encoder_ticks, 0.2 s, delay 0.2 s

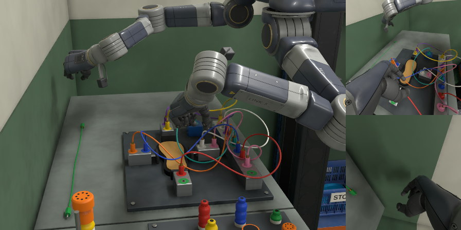R joints 10 84 -95 67 25 -97 43, 642 -169 192, 5 -77 -64, 99 -1 10, 11, tips 15 29 125, 15 65 126, 7 44 74, -10 40 66, -22 39 59. L joints 91 65 -75 104 111 -96 -22, 318 278 188, -40 -29 -87, -66 75 4, 11, tips 14 -28 125, 15 -66 125, 6 -43 74, -10 -40 66, -22 -39 60. Torso joints 590. Base. Camera 525 1190 593, -14 -92 -38, -99 15 0
2160,3005,961,2808,2328,945,2540,11,15,29,125,15,65,126,7,44,74,-10,40,66,-22,39,59,3084,2792,1196,3233,3313,961,1792,11,14,-28,125,15,-66,125,6,-43,74,-10,-40,66,-22,-39,60,590,0,0,2048

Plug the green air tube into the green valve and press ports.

2160,3005,961,2809,2328,945,2540,11,15,29,125,15,65,126,7,44,73,-10,40,66,-21,39,59,3063,2793,1221,3314,3159,1092,1872,11,15,-28,125,16,-66,125,6,-43,74,-10,-40,66,-21,-39,60,590,0,0,2048
